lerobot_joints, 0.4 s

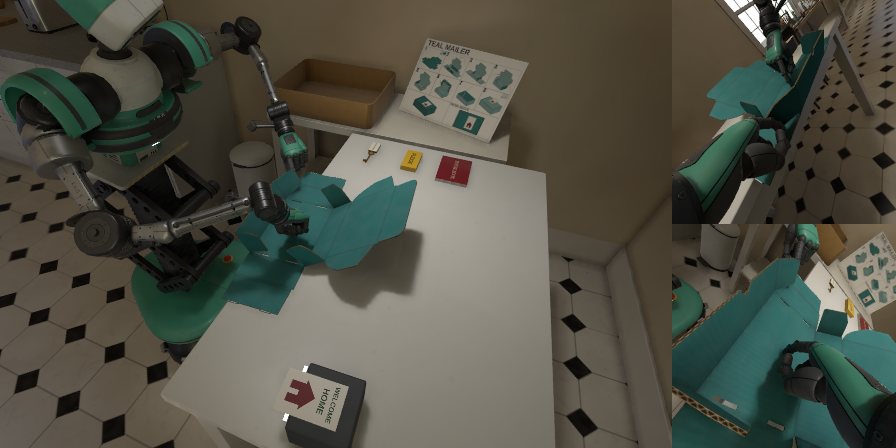R joints 61 28 -50 83 72 -78 -54, 554 -72 771, 11 -12 -99, -1 99 -13, 0, tips 33 78 94, 29 110 121, 5 41 64, -9 38 58, -22 38 55. L joints 65 90 -89 129 51 -12 13, 415 218 760, 22 -14 -97, -69 68 -25, 0, tips 33 -78 94, 29 -109 122, 5 -40 64, -10 -38 59, -22 -37 54. Torso joints 186. Base. Camera 924 -643 1476, -28 67 -69, 92 39 1
{"right_j1.pos": 60.6, "right_j2.pos": 27.8, "right_j3.pos": -50.2, "right_j4.pos": 83.0, "right_j5.pos": 72.3, "right_j6.pos": -77.7, "right_j7.pos": -54.4, "right_grip.pos": 0, "right_thumb_x.pos": 32.6, "right_thumb_y.pos": 78.4, "right_thumb_z.pos": 94.3, "right_index_x.pos": 28.8, "right_index_y.pos": 109.9, "right_index_z.pos": 121.1, "right_middle_x.pos": 5.3, "right_middle_y.pos": 40.5, "right_middle_z.pos": 64.2, "right_ring_x.pos": -9.5, "right_ring_y.pos": 37.8, "right_ring_z.pos": 58.3, "right_little_x.pos": -22.2, "right_little_y.pos": 37.6, "right_little_z.pos": 54.5, "left_j1.pos": 64.8, "left_j2.pos": 89.7, "left_j3.pos": -88.9, "left_j4.pos": 129.2, "left_j5.pos": 51.3, "left_j6.pos": -12.3, "left_j7.pos": 12.7, "left_grip.pos": 0, "left_thumb_x.pos": 32.7, "left_thumb_y.pos": -78.2, "left_thumb_z.pos": 94.5, "left_index_x.pos": 28.9, "left_index_y.pos": -109.1, "left_index_z.pos": 121.8, "left_middle_x.pos": 5.2, "left_middle_y.pos": -39.9, "left_middle_z.pos": 63.6, "left_ring_x.pos": -10.1, "left_ring_y.pos": -37.8, "left_ring_z.pos": 59.0, "left_little_x.pos": -22.3, "left_little_y.pos": -37.3, "left_little_z.pos": 54.4, "t1.pos": 185.9, "forward.pos": 0.0, "left.pos": 0.0, "turn_left.pos": 0.0}

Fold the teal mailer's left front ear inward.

{"right_j1.pos": 60.9, "right_j2.pos": 27.1, "right_j3.pos": -52.0, "right_j4.pos": 82.3, "right_j5.pos": 69.8, "right_j6.pos": -77.7, "right_j7.pos": -53.2, "right_grip.pos": 0, "right_thumb_x.pos": 32.6, "right_thumb_y.pos": 77.9, "right_thumb_z.pos": 94.7, "right_index_x.pos": 27.8, "right_index_y.pos": 111.6, "right_index_z.pos": 120.4, "right_middle_x.pos": 5.3, "right_middle_y.pos": 40.7, "right_middle_z.pos": 64.4, "right_ring_x.pos": -9.5, "right_ring_y.pos": 37.8, "right_ring_z.pos": 58.7, "right_little_x.pos": -21.8, "right_little_y.pos": 37.5, "right_little_z.pos": 55.0, "left_j1.pos": 69.1, "left_j2.pos": 81.9, "left_j3.pos": -85.1, "left_j4.pos": 119.9, "left_j5.pos": 98.3, "left_j6.pos": -20.1, "left_j7.pos": -32.6, "left_grip.pos": 0, "left_thumb_x.pos": 32.6, "left_thumb_y.pos": -78.3, "left_thumb_z.pos": 94.4, "left_index_x.pos": 28.3, "left_index_y.pos": -109.7, "left_index_z.pos": 120.9, "left_middle_x.pos": 5.2, "left_middle_y.pos": -39.9, "left_middle_z.pos": 64.2, "left_ring_x.pos": -10.2, "left_ring_y.pos": -37.1, "left_ring_z.pos": 59.4, "left_little_x.pos": -21.9, "left_little_y.pos": -36.6, "left_little_z.pos": 54.5, "t1.pos": 185.2, "forward.pos": 0.1, "left.pos": 0.0, "turn_left.pos": 0.0}
